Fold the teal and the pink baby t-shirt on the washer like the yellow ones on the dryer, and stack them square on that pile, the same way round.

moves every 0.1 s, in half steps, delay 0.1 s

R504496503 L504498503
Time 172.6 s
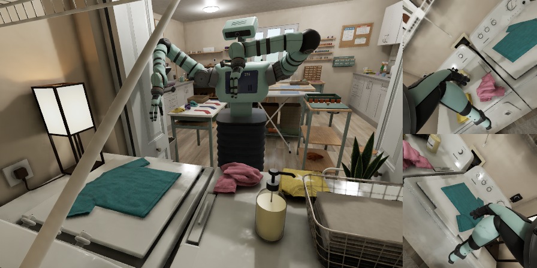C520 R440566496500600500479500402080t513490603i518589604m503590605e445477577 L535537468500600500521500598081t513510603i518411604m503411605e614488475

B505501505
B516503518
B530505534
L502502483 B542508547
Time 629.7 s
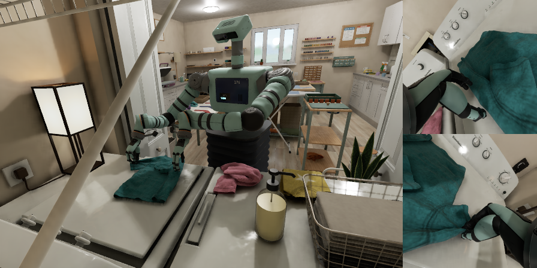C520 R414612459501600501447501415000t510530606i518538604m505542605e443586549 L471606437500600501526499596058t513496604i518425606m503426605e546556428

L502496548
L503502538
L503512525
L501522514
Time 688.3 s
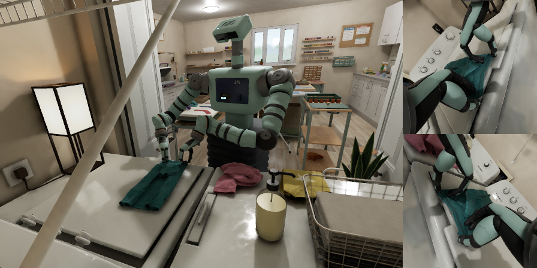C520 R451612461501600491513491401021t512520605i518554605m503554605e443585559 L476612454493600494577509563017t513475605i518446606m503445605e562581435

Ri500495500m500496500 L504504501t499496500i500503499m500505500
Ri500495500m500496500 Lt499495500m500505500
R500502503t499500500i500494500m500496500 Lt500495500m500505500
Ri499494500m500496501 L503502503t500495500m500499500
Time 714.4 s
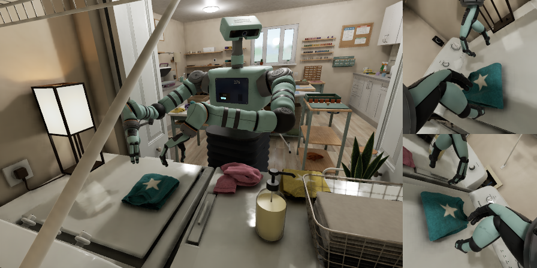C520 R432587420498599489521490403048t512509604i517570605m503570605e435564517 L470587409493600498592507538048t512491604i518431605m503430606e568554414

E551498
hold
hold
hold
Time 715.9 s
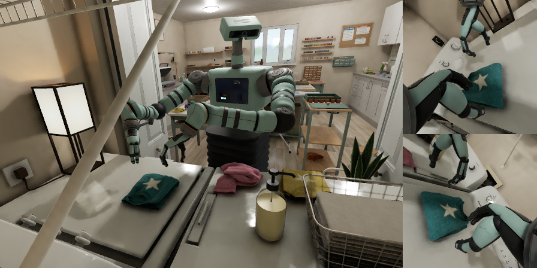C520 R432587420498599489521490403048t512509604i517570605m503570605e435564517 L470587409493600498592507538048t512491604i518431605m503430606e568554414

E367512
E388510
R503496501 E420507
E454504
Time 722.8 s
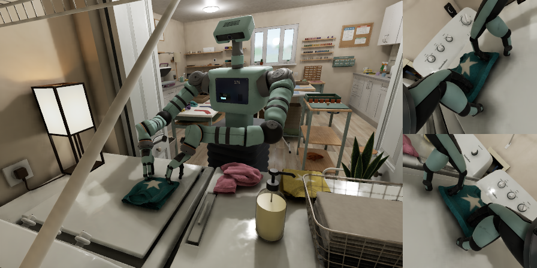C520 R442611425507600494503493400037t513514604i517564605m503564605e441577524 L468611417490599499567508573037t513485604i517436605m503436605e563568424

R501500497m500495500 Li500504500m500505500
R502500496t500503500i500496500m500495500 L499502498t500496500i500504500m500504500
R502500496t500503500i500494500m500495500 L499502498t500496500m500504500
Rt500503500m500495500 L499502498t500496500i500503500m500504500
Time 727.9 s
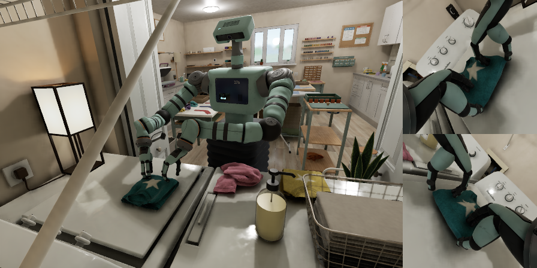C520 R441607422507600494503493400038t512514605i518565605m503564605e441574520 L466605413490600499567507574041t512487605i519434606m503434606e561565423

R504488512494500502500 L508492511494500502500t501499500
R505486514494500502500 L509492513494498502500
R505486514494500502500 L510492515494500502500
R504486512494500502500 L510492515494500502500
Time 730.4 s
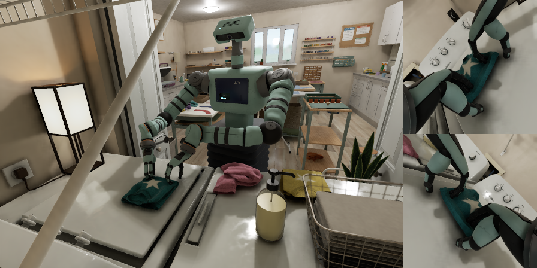C520 R442611425504599486503486401040t512513605i518565605m503566605e442579527 L467611417488599491567515573039t512487604i518435605m503435606e562569425

L503504500
R502500499 Li500499500
R502502499i499501500
Lt500501500
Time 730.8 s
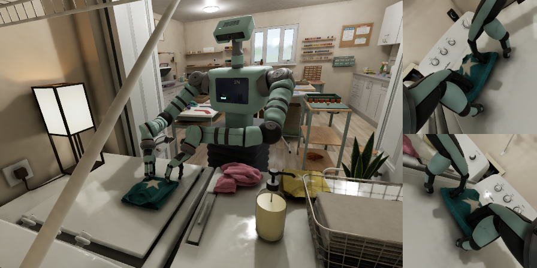C520 R443611425504599486503486401040t512513605i518565605m503565606e442579527 L467612417488599491567515573039t513486604i518435605m503434605e562569425

Lm500500501
R500502500 L500504500
hold
L503504500
Rt500501499m500500499
Ri501500500
Lt500502501
hold
Lm501501501
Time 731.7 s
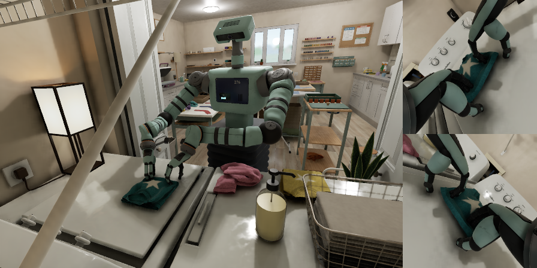C520 R442612425504599486503486401039t513514604i518565605m503565604e442579527 L467612417488599491567515573039t513486605i518434605m503434605e562569425

R503500501497500499500t500504501i500495501m500496501 L502504499498500501500t500495500i500505500m500505500
R503500501496500501500i500495500 L502504499497500502500
R500502500496500501500i500495500m500496501 L501504502495500503500i500505500m500506500
R500502500496500501500t500505500i500493500m500495500 L500504500496500505500t500494500i500505500m500505500
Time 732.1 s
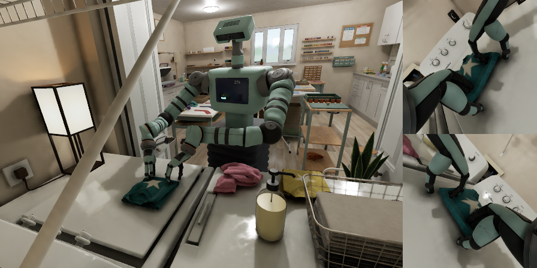C520 R443611425504599483503483401033t513516605i518562606m503563605e442580527 L467611417487599490567516573034t513485605i518438605m503438605e562569425

R500502500494500499500t500505500m500495500 L502504499496500505500i500505500m500505500
R500502500494500499500t500506500i500494500m500495500 L502504499495500503500t500495500i500506500m500506500
R500502500494500499500t500505500i500493500m500495500 L502504499495500503500t500494500i500506500m500506500
R500502500494500502500t500506500i500493500m500495500 L502504499496500505500t500494500i500506500m500506500
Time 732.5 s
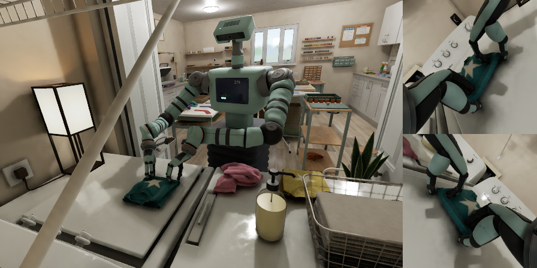C520 R443611425505598480503479402023t513521605i518556606m504557605e443581529 L467611417484598487566521572024t513480605i518444606m503443606e563570425

R501502502494502502500t500505500i500492499m500495500 L502504499496498505500t500494500i500506500m500506500
R501502502494502499500t500506500i499491499m500495500 L503504501495498503500t500494499i500507499m500506499
R501504502494500499500t500506500i499492499m500495500 L503502501495500503500t500494499i500507499m500507499
R501504502496500501500t500506500i499492499m500494500 L503502501495500503500t500495499i500507499
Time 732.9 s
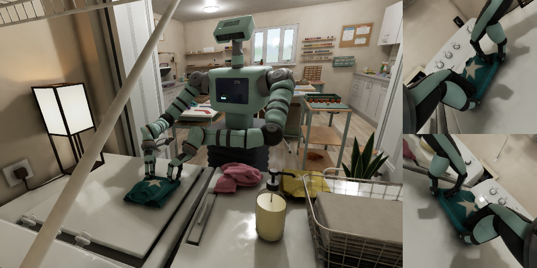C520 R443611425505597475503475403011t513527605i518549606m504552606e443582530 L467611417481597483565525571011t513473605i518450606m504449606e564571425

R501502502496500501500t500506500i500492499m500494500 L504504502495500503500t500496500i499506500m500506500
R501504502494500499500t500507499i500497498m500499499 L503504501498500504500t500496500i499507499m500501499
R499506503494500499500t500508499i500498499 L503506501498500504500t499496500i499508498
R499504503496500501500t500507499i499495499m500497499 L503506501495500503500t499494500i500508498m500500499
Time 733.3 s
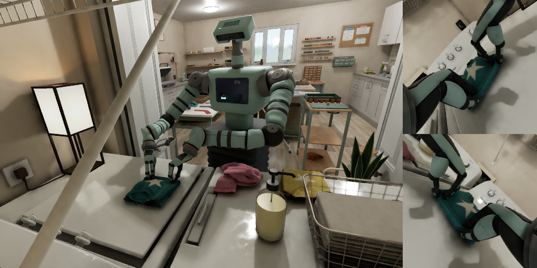C520 R443611424505595471503470405005t513531606i518547606m504551606e444583532 L467611417478596480565529570005t513470605i518454606m503451606e565572426

Rt500511496i499488497m500493499 L503504501t499494500i500503499
R500504500498500501500t501519492i498483494m500490497 Lt500493499
Rt502524488i498479491m500489495 Lt500492499
Rt502524489 Lt500488496i499510497m500503499
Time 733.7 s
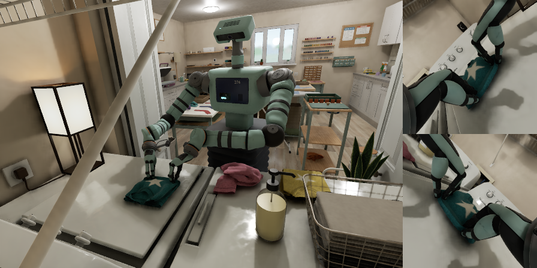C520 R443612425505595468503468405002t513533605i516545606m503549606e445584533 L467612417477595478564532570003t513468606i518455606m503450605e565573426

Rm501491496 Lt501480492i498516494m500507498
R498502501 Lt502474488i497520491m500509497
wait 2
L503502501
R500494500 L502494499t502474488
R499482498 L501484497
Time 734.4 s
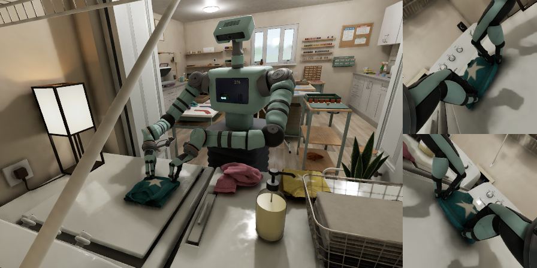C520 R443611425505595468503468405001t513533605i517545606m504548605e445584533 L467611417477595478564532570000t513467606i519456606m503452605e565573426

R498474497 L502474496
R499466496 L502466496
R500462497 L502462496
R500458497 L501458494m501507496
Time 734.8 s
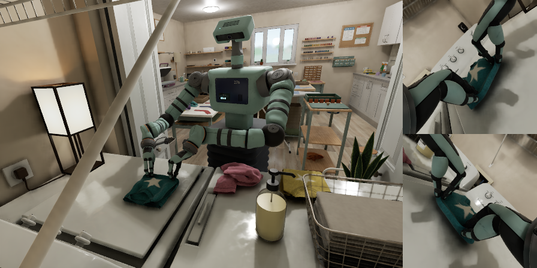C520 R442607424505595469503468405001t513533605i517545606m504547605e443582532 L466607416477595479564531570000t513467605i519456606m503452605e565571425

R500456493 L500456493
R499456491 L499456491498500501500e494478487
R498454490497500499500 L499456491e494476487
R498452487 L498452490498500501500e492478489
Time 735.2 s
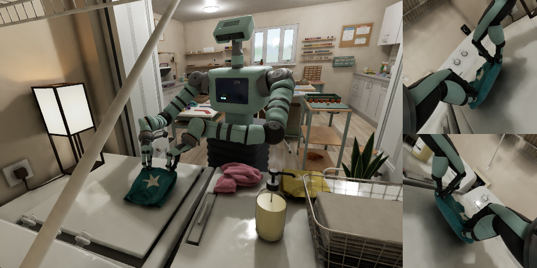C520 R442598422505595469503468405001t513533605i517545606m504547605e441579529 L466598414477595478564532570000t511464605i519459605m503452605e564568423

R498450487498500501500 L498450487e493478490
R496452488498500501500 L497450485497500502500e493478490
R496450488497500502500 L498450487e493476490
R499450491 L500450490497500499500
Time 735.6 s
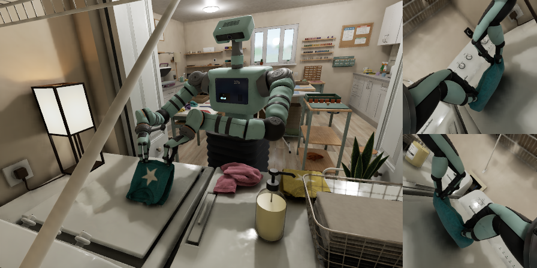C520 R440588419504594467503467406001t513533605i517545606m504547605e438574526 L465588411476594477564533569000t511464605i519459605m503452605e563563420

R502448496497500499500 L502450496497500499500
R502450499 L502450499
R501452502498500501500 L501452502497500502500
R502450503497500502500 L502450503
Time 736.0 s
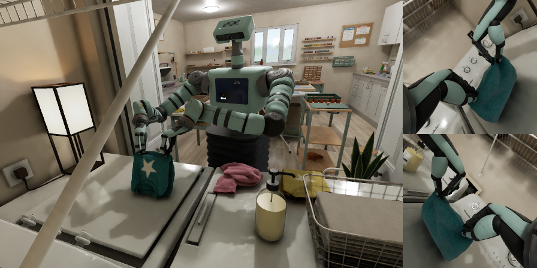C520 R440578417504594465503465406000t513533605i517545606m504547605e436570523 L464578409476594476564534569000t511464605i519459605m503452605e562559419

R503452505 L503452505
R505454504 L505456504497498499500e491478494
R505458504498500501500 L503460505e492478496
R503460505 L505460507498500501500
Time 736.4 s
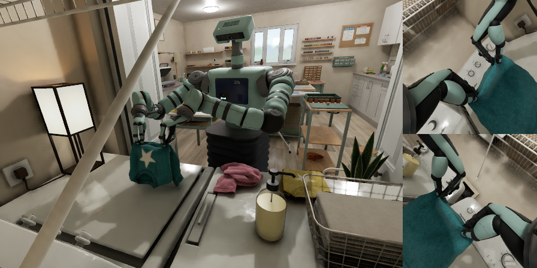C520 R440568418503593464503464407000t513533605i517545606m504547605e434565522 L464568410475593474563536568000t511464605i519459605m503452605e560555418

R503464508 L505462507
R506468508497500499500 L505468507
R505470507 L505472507
R503476508 L505476507498500501500
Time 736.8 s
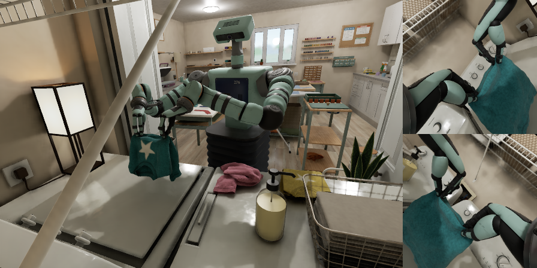C520 R441561419503593463503463407000t513533605i517545606m504547605e432562522 L465560411475593473563537568000t511464605i519459605m503452605e559552417

R503486505 L503484505
hold
hold
hold
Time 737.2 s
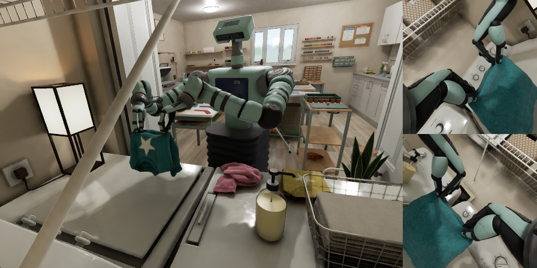C520 R441558420503593462503462407000t513533605i517545606m504547605e431560522 L465557412474593472563538568000t511464605i519459605m503452605e558550417

hold
hold
hold
hold
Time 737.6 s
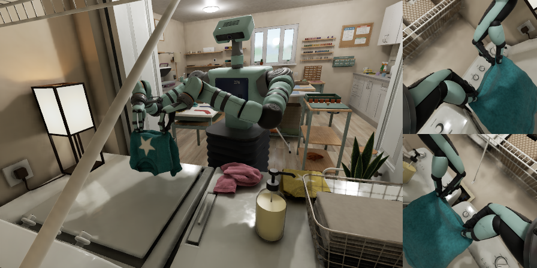C520 R441558420503593462503462407000t513533605i517545606m504547605e431560522 L465558412474593472563538568000t511464605i519459605m503452605e558551417

hold
hold
hold
hold
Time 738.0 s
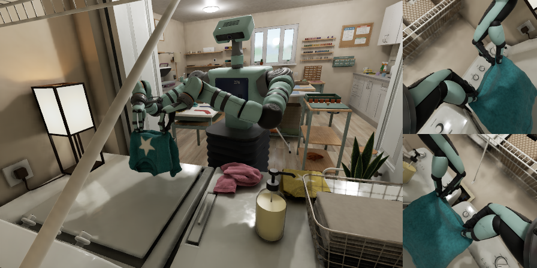C520 R441558420503593462503462407000t513533605i517545606m504547605e431560522 L465558412474593472563538568000t511464605i519459605m503452605e558551417

hold
hold
hold
hold
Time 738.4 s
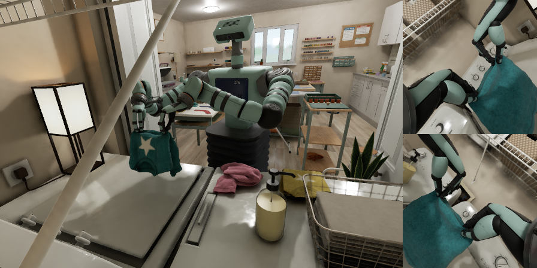C520 R441558420503593462503462407000t513533605i517545606m504547605e431560522 L465558412474593472563538568000t511464605i519459605m503452605e558551417

hold
hold
hold
hold
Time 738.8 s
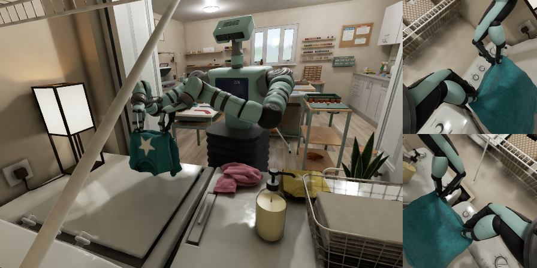C520 R441558420503593462503462407000t513533605i517545606m504547605e431560522 L465558412474593472563538568000t511464605i519459605m503452605e558551417

hold
hold
hold
hold
hold
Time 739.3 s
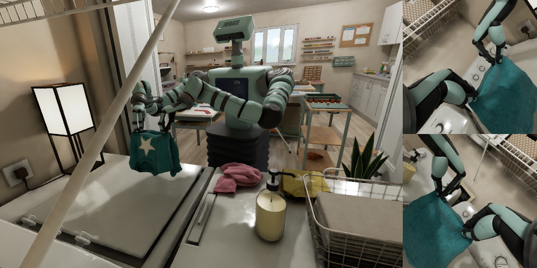C520 R441558420503593462503462407000t513533605i517545606m504547605e431560522 L465558412474593472563538568000t511464605i519459605m503452605e558551417

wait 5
B499500505
B496500516
B493499528
B491499539
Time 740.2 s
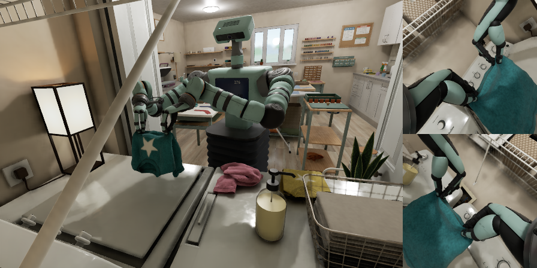C520 R444558417505593463506462408000t513533605i517545606m504547605e432560520 L469558410476593472561537570000t511464605i519459605m503452605e561551418

B489498549
B487498557
B485498565
B484498571
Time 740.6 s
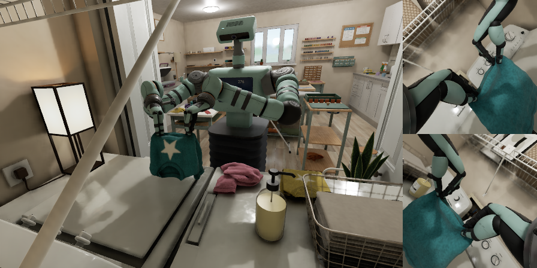C520 R465558407510593464521462410000t513533605i517545606m504546605e435560508 L490558404480593468549538578000t511464605i519459605m503452605e578551425

B483497574
B482497576
B482497577
Lt504477490 B483497575
